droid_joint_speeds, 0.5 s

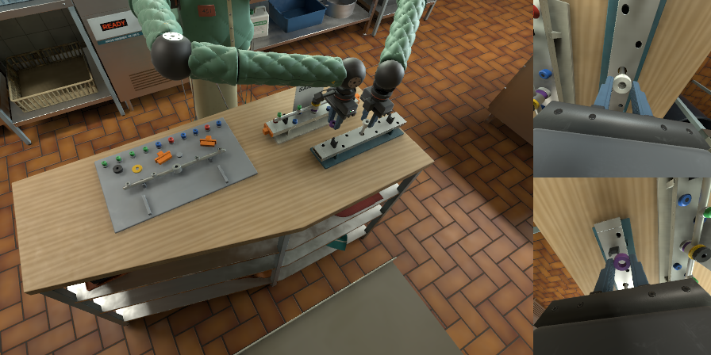R joints 99 2 -99 83 100 -82 -19, 744 263 164, 0 0 -100, -99 -15 0, 27. L joints 109 62 -116 106 95 -79 -40, 743 414 126, -1 0 -100, 99 15 -1, 31. Torso joints 630. Base. Camera 1357 -246 938, -50 22 -84, 33 94 5

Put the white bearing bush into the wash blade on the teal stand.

[0.00, 0.00, 0.00, 0.00, 0.00, 0.00, 0.00, 1.00, -0.07, -0.02, -0.07, -0.01, -0.06, 0.13, 0.01, 0.81, -0.001, 0.000, 0.000, 0.000]
